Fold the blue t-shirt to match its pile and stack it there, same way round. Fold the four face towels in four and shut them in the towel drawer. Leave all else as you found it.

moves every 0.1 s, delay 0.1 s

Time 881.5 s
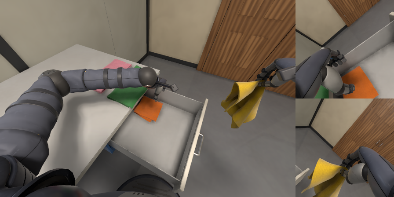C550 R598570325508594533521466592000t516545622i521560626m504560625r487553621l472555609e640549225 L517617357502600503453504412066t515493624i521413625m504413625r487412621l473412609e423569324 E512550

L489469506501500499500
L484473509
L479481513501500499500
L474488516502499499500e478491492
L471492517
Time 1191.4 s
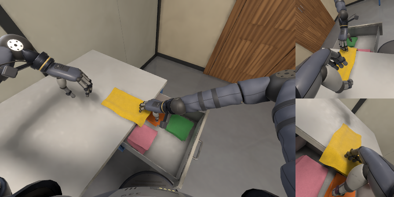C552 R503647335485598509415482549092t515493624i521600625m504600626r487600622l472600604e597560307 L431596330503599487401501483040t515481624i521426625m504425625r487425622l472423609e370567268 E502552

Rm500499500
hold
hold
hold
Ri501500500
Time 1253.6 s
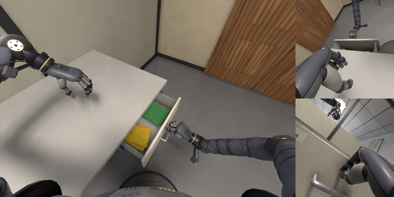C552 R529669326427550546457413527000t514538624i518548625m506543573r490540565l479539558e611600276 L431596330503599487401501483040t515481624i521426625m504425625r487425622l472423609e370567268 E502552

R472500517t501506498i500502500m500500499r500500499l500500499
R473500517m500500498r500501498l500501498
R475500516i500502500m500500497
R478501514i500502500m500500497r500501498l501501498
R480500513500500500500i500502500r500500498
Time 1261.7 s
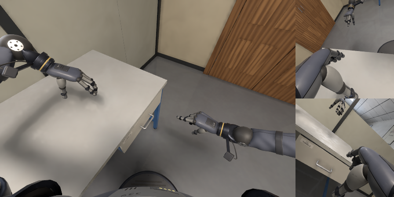C552 R549637315451582531431442543072t515487623i515606624m506543574r490540566l479539560e638562254 L431596330503599487401501483096t515512623i521395624m504394625r488393622l472399604e370567268 E502552

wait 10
E509499
E530497
E559493
E590490
E618486
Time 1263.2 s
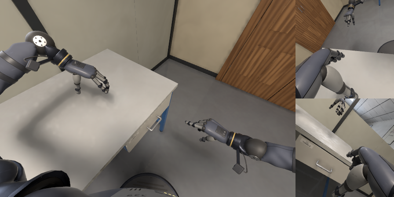C551 R562637306456582538438442553072t515488623i515606624m506543574r490540566l479539560e640562232 L447596339501599486400501498096t515512623i521395624m504394625r488393622l472399604e377567287 E511551

E639484
E652482
E656481
E651482
E636484
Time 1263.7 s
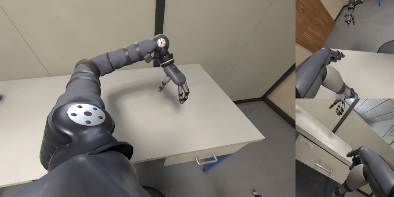C546 R597639242495582557493442581072t515488623i515606624m506543574r490540566l479539560e601564134 L538598346491599490427501569096t515512623i521395624m504394625r488393622l472399604e452569357 E555546

E614487
E584490
E551494
hold
hold
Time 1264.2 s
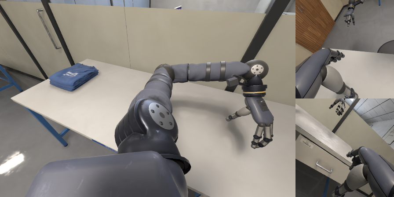C542 R591641193524582552534442574072t515488623i515606624m506543574r490540566l479539560e541565097 L591599312487599495471501596096t515512623i521395624m504394625r488393622l472399604e522570365 E585542

hold
hold
hold
hold
hold
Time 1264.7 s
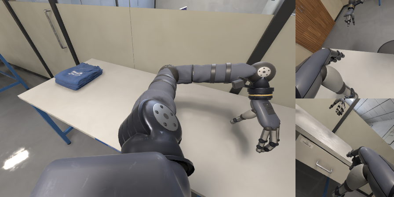C542 R590641191525582552536442574072t515488623i515606624m506543574r490540566l479539560e539565096 L592599310487599495473501596096t515512623i521395624m504394625r488393622l472399604e524570364 E586542

hold
hold
hold
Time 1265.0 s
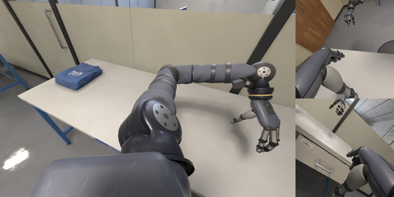C542 R590641191525582552536442574072t515488623i515606624m506543574r490540566l479539560e539565096 L592599310487599495473501596096t515512623i521395624m504394625r488393622l472399604e524570364 E586542

hold
hold
hold
hold
hold
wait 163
done
